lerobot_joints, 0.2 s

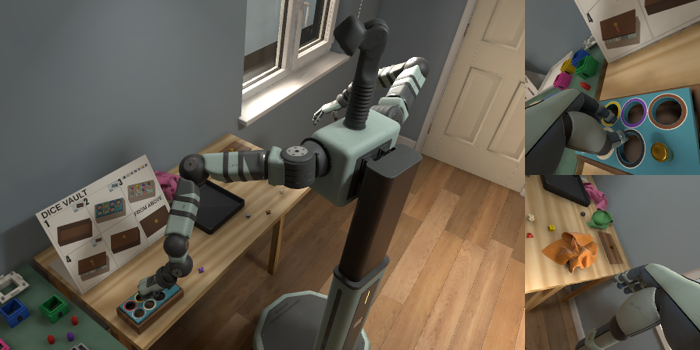R joints 156 67 -9 101 13 -26 -100, 438 -406 213, 0 2 -100, 73 68 2, 81, tips 13 -10 103, 18 89 104, 3 90 105, -11 90 102. L joints 81 36 -50 94 -49 46 17, 243 614 53, 6 -4 -100, -60 -80 0, 2, tips 13 -31 104, 12 -55 106, 5 -37 53, -8 -36 47. Torso joints 827. Base. Camera -529 970 1194, 55 -57 -62, -67 -73 8
{"right_j1.pos": 156.1, "right_j2.pos": 67.3, "right_j3.pos": -9.5, "right_j4.pos": 101.3, "right_j5.pos": 13.5, "right_j6.pos": -26.1, "right_j7.pos": -100.0, "right_grip.pos": 100, "right_thumb_x.pos": 12.5, "right_thumb_y.pos": -10.4, "right_thumb_z.pos": 103.3, "right_index_x.pos": 17.7, "right_index_y.pos": 89.0, "right_index_z.pos": 104.3, "right_middle_x.pos": 3.3, "right_middle_y.pos": 89.6, "right_middle_z.pos": 105.3, "right_ring_x.pos": -10.5, "right_ring_y.pos": 89.9, "right_ring_z.pos": 102.2, "left_j1.pos": 81.1, "left_j2.pos": 36.5, "left_j3.pos": -50.0, "left_j4.pos": 94.0, "left_j5.pos": -49.1, "left_j6.pos": 46.4, "left_j7.pos": 17.5, "left_grip.pos": 3, "left_thumb_x.pos": 13.0, "left_thumb_y.pos": -31.4, "left_thumb_z.pos": 104.1, "left_index_x.pos": 12.4, "left_index_y.pos": -55.4, "left_index_z.pos": 105.6, "left_middle_x.pos": 5.3, "left_middle_y.pos": -37.5, "left_middle_z.pos": 52.6, "left_ring_x.pos": -8.4, "left_ring_y.pos": -35.8, "left_ring_z.pos": 46.8, "t1.pos": 827.0, "forward.pos": 0.0, "left.pos": 0.0, "turn_left.pos": 0.0}

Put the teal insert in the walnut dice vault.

{"right_j1.pos": 156.1, "right_j2.pos": 67.3, "right_j3.pos": -9.5, "right_j4.pos": 101.3, "right_j5.pos": 13.5, "right_j6.pos": -26.1, "right_j7.pos": -100.0, "right_grip.pos": 100, "right_thumb_x.pos": 12.5, "right_thumb_y.pos": -10.3, "right_thumb_z.pos": 103.3, "right_index_x.pos": 17.8, "right_index_y.pos": 89.0, "right_index_z.pos": 104.3, "right_middle_x.pos": 3.3, "right_middle_y.pos": 89.6, "right_middle_z.pos": 105.3, "right_ring_x.pos": -10.6, "right_ring_y.pos": 89.9, "right_ring_z.pos": 102.2, "left_j1.pos": 80.8, "left_j2.pos": 36.5, "left_j3.pos": -49.4, "left_j4.pos": 93.7, "left_j5.pos": -48.5, "left_j6.pos": 46.4, "left_j7.pos": 17.8, "left_grip.pos": 0, "left_thumb_x.pos": 15.2, "left_thumb_y.pos": -54.5, "left_thumb_z.pos": 93.1, "left_index_x.pos": 17.3, "left_index_y.pos": -29.5, "left_index_z.pos": 94.7, "left_middle_x.pos": 5.3, "left_middle_y.pos": -37.6, "left_middle_z.pos": 52.6, "left_ring_x.pos": -8.3, "left_ring_y.pos": -35.1, "left_ring_z.pos": 47.3, "t1.pos": 827.0, "forward.pos": -0.1, "left.pos": -0.2, "turn_left.pos": 0.0}
